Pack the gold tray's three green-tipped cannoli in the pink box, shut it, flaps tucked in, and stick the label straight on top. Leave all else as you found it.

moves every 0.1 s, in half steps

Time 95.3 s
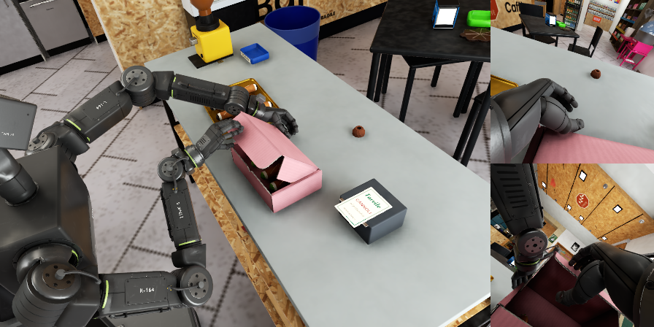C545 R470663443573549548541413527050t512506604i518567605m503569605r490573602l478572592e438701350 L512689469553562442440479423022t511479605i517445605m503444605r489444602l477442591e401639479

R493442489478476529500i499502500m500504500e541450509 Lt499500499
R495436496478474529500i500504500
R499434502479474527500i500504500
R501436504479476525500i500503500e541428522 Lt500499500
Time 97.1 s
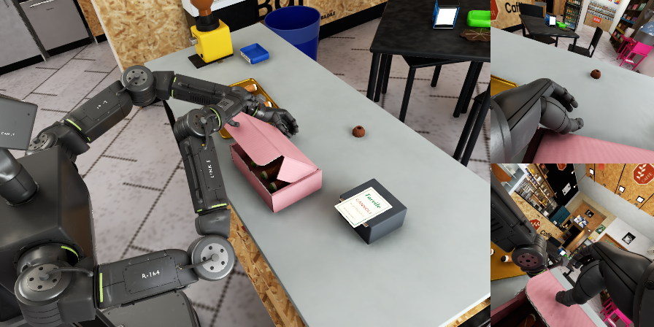C545 R478650449535582545550443565054t512506604i518572605m503573605r490573602l477573592e458668350 L512689469553562442440479423020t512477604i517445605m503444605r489444602l477442591e401638479

R504542501491500508500e512476483
R504542501492500506500e510480482
R506544502491500508500e506488487
R508544502491500508500e502498494
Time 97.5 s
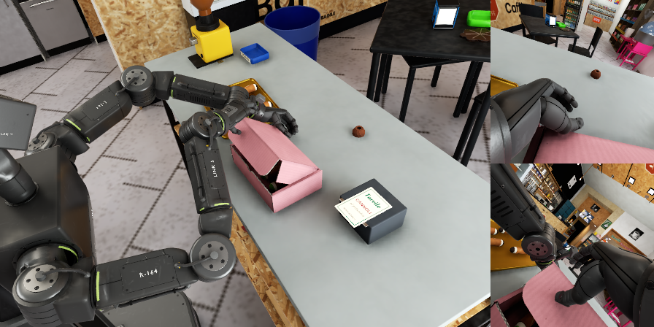C545 R478658449531586540552449568055t514505604i518572605m503573605r490573602l477573592e460664347 L512689469553562442440479423020t512477604i517445605m503444605r489444602l477442591e401639479

R507546504491500508500t499501501e498508499
R507546504489500507500t498502501
R505546504489500509500t498504501 Lt500501500
R501546503486498510500t497506500e498500506
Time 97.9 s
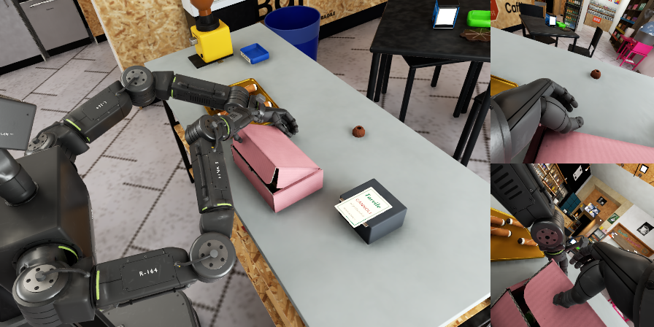C545 R479666450526590534555457571059t514501605i518572605m503573605r490573602l477573592e459665347 L512689469553562442440479423018t513475604i517445605m503444605r489444602l477442591e401639479

R498548499487498508500t497508500e502492501
R495548496489500507500t497509500e504490495 Lt498503501
R494548494494500506500t497510500 Lt498504501
R493540496497500503500t497511500
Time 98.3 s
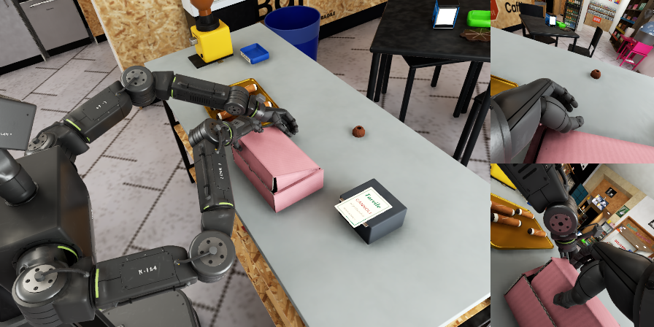C545 R478674449521594528557465574058t514502604i518572605m503573605r490573602l477573592e460663347 L512689469553562442440479423018t514475605i517445605m503444605r489444602l477442591e401639479

Rt496511500 Lt498504500
Rt497511500 Lt497504500
hold
Rt497511500 Lt497505500
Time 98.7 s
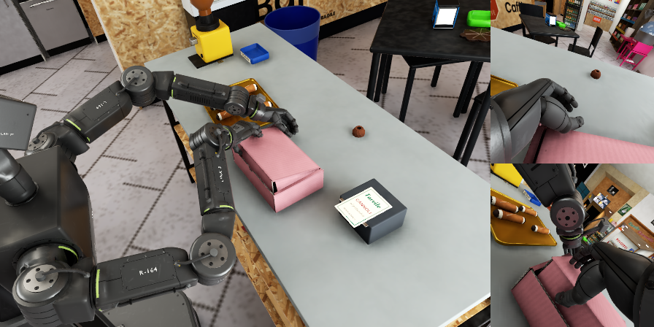C545 R477677449520594527557466575056t513504604i518572605m503573605r490573602l477574592e459665346 L512689469553562442440479423018t514475604i517445605m503444605r489444602l477442591e401639479

hold
R498498493t497505501i500506500m500506500r500505500l500506498 Lt497506500
R492494485506500495500t497498502i500511500m500511500r500511500l500509496
R490492480506500494500t497496501l499509496 Lt496506501
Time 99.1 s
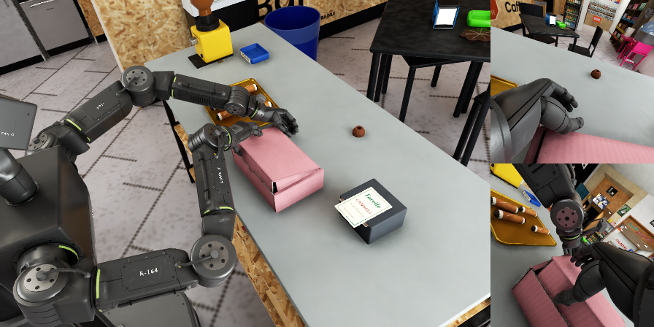C545 R477677448522594528557465574065t512502606i518580605m503580605r490581602l477579590e460665345 L512689469553562442440478423021t513478604i517445605m503444605r489444602l477442591e401639479

R489496482t497495500 Lt496505501
R488498486503500497500t500495499l499504498
R487500488503500497500t502495499
R487506489505500497500t503496499 Lt499500500
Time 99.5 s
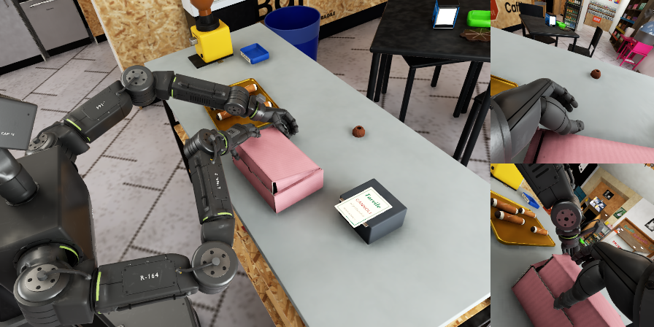C545 R475677445524592530556462573074t511497605i518583605m503583605r490584602l477581589e460667343 L512689469553562442440479423024t511481605i517445605m503444605r489444602l477442591e401639479

R487512489508498496500 Lt500499499
R487518489508498494500 Lt500498499
R489524488509500492500 Lt501498499
R488530490509500492500 Lt501498500
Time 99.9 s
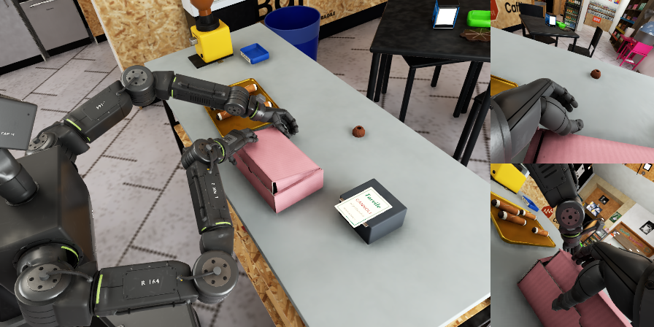C545 R473679444526590534555457572076t513495604i518584605m503583605r490584602l477581589e460671340 L512689469553562442440479423022t511479604i517445605m503444605r489444602l477442591e401639479

R490534493509500492500 Lt501498500
R493538496508500494500
R495538496506500495500i500497501 Lt501499500
R494532498
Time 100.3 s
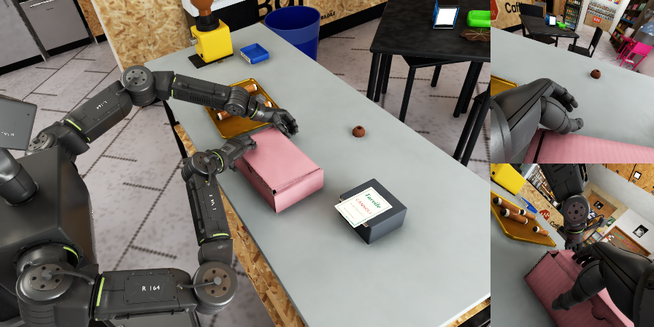C545 R472686443530587539553450569077t513495604i517585605m503585605r490584602l477581589e458677337 L512689469553562442440479423020t512477604i517445605m503444605r489444602l477442591e401639479

R496528499i500497501m500498500
R498520499500500500500i501496501
Rm501497500
hold
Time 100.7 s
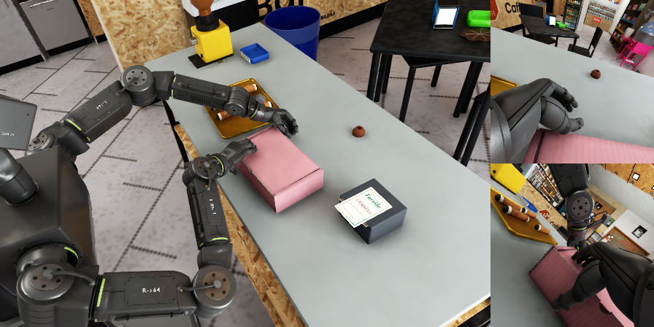C545 R472689443531586540552450569077t513495604i518584605m503585605r490584602l477581589e457679336 L512689469553562442440479423020t512477604i517445605m503444605r489444602l477442591e401639479

Rm500496501
Ri500496501m500496501
hold
R494490487t500506500i500493500m500492500r500494500l500494502 L497480501t500496500i500505500m500505500r500504500l500505500
R484466465500502500500t500511500i500488500m500487500r500489500l500488502e510484476 L500450506503498499500
R491452436504506495500t500512500i500488500m500488500r500488500l500487502e512484449 L497430510509504497500t500496500i500505500m500505500r500504500
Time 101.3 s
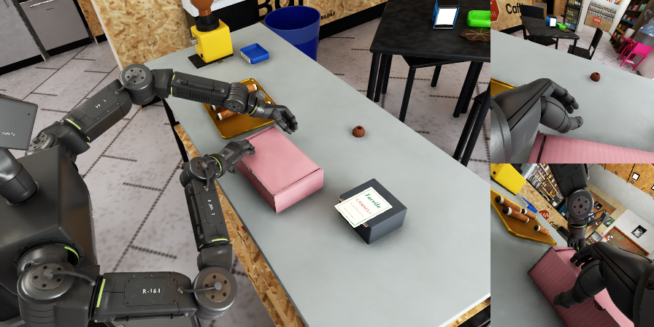C545 R471687441531586540553450569065t513501605i518578605m503578605r490579602l477575592e457679335 L512687470553562442440479423014t512475604i517448605m503448605r489447602l477446591e401637480

R512454409510512488500t500511500i500488500m500488500r500488500l500490500e508492423 L490434505516514495500t500496500i500506500m500505500r500504500l500504500
R535466391514518483500t500512500i500488500m500488500r500488500l500497500e498506401 L484452499521524494500t500496500i500505500m500505500r500504500l500504500
R550478384516522482500t500504500i500498500m500499500r500494500l500501500e488512391 L482472496523528495500t500496500i500506500m500505500r500504500
R557482382517524480500t500500499i500499500m500499500r500499500l500499500e481514389 L483482495523530493500t500496500i500506500m500505500r500504500l500504500
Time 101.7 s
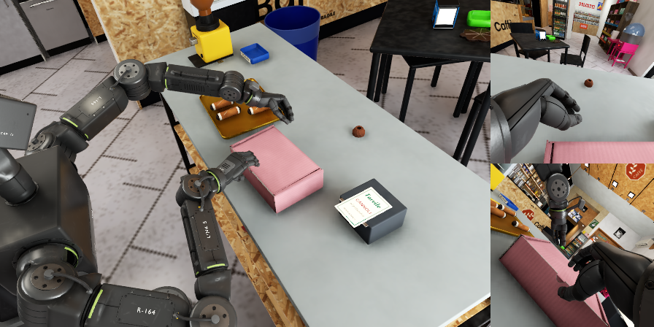C545 R476680424542580543554440559039t513514605i518565605m503565605r490565602l477566592e458679319 L510677470549567444431490428004t513470604i517454606m503453605r489451602l477450591e398634482

R558486382519524479500t500503500i500497500m500497500r500498500e474512391 L481488494523532493500t500496500m500505500r500504500l500504500
R558486382517524478500t500504500m500497500e467508393 L482490492523532495500t500496500r500505500l500504500
R556486383517524478500t500501500i500498500r500498500e463504400 L482490492523532495500t500495500r500504500l500503500
R561488387517524480500t500502500i500498500m500499500r500499500e459502405 L482492492521530494500t500497499i500503499m500501499
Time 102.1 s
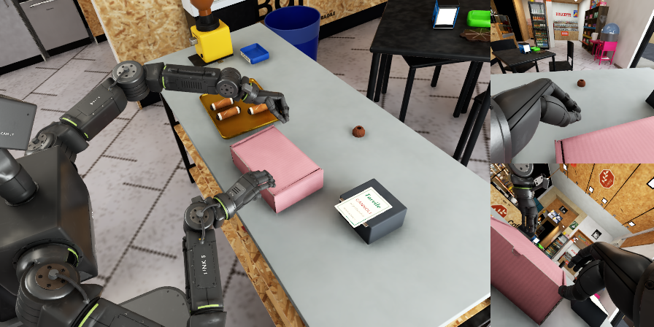C545 R487677404558569544553427544036t513515604i518563605m503564605r490563602l477565592e453680300 L507676470540573445418502442000t513467605i518457606m503458606r489456602l477455591e395637484

R568492392517522480500t500507499i500496499m500497500e458500415 L482492492521530494500t501492497i500505498m500502499
R582498402514520481500t500502500i500498500m500499500e463498432 L482490492521530494500
R592506416511518485500i500501500m500499500e471498453 L482492492523532495500t501496499i500503499
R605516433508516488500e484502478 L481492494523532495500i499503499
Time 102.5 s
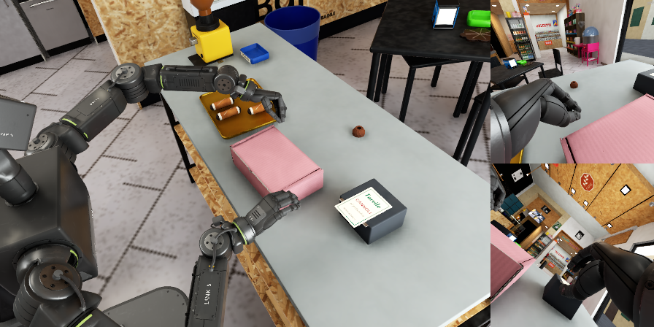C545 R504677385571557542549418529032t513518604i518561605m503563605r490563602l477565592e446680286 L504674468532580449408512462000t513465604i518457606m503459605r489457602l477456591e393639486

R613524448505514491500 L483492495523532495500
R611528462504512495500t500499500 L483492493523530495500
R601528471503508497500 L483490493523530495500
R578520481501506496500 L482490492521530494500
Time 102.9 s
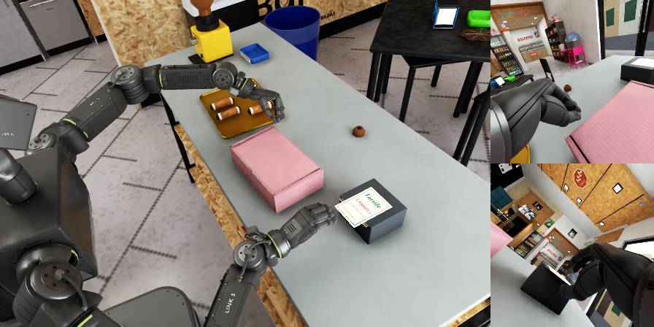C545 R524682378575554539548416524033t513517604i518562605m503562605r490563602l477565592e445681287 L501673467525586456403519482000t512465604i517457606m503459605r489457602l477456591e392641487

R543510491501504498500 L480492491521532494500
R514502496 L480492491521532494500
L482490492523532495500
L482490492523530495500
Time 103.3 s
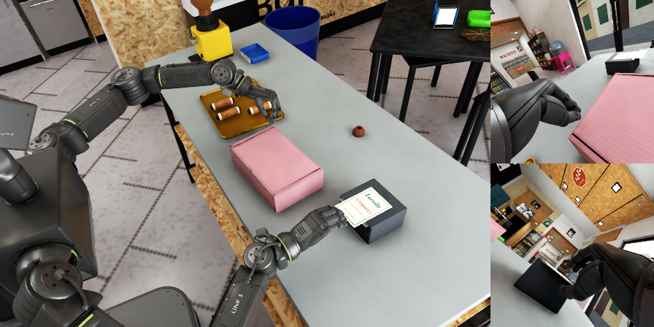C545 R528682377576553538548415524033t513517604i518562605m503562605r490563602l477565592e446682289 L498672466520591463403524505000t512465604i517457606m503459605r489457602l477456591e392643488

L482492492523530495500
L482492492523530495500
L480492491523532495500
L480492491523532495500e503494497
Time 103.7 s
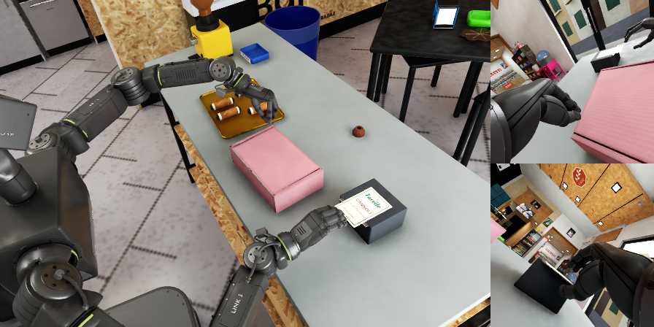C545 R528683377576553537548415524033t513517604i518562605m503562605r490563602l477565592e446683289 L494671465517595473407524526000t512465604i517457606m503459605r489457602l477456591e392643488

L480490491521530494500
L480490491521530494500
L480490491521530494500
L480492491520528496500
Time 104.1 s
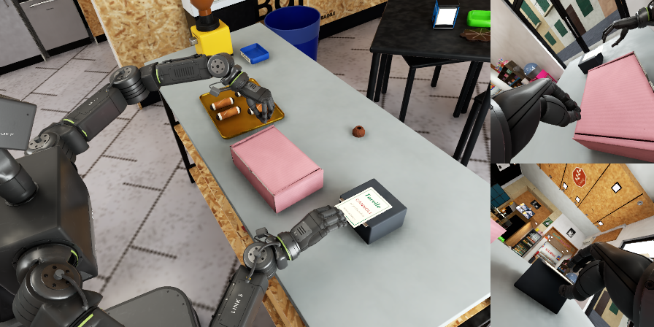C545 R528682377576553537548415524033t513517604i518562605m503562605r490563602l477565592e446683289 L491670464517597482414523546000t512465604i517457606m503459605r489457602l477456591e391642488

L483494495518524497500
L487494496511516497500
L492496498507508498500
hold
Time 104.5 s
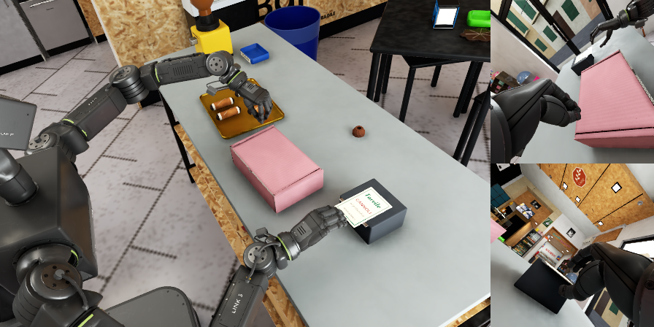C545 R528683377576553537548415524033t513517604i518562605m503562605r490563602l477565592e446683289 L489669464517598488419521555000t512465604i517457606m503459605r489457602l477456591e391641488

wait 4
R497498501 L497500501
hold
hold
hold
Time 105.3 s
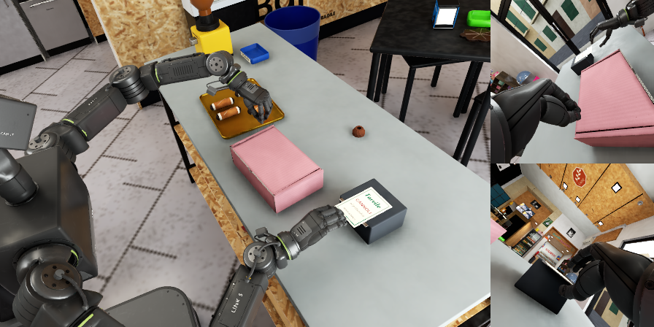C545 R528682377576553537548415524033t513517604i518562605m503562605r490563602l477565592e446683289 L489669464517598488419520556000t512465604i517457606m503459605r489457602l477456591e391641488

R512500508t500502500i500497500m500497500r500497500l500498500
R525500514t500505500i500495500m500495500r500495500l500496500
R536502518i500495500r500495500l500496500e519500533
R536502518t500504500i500495500m500495500r500495500l500496500
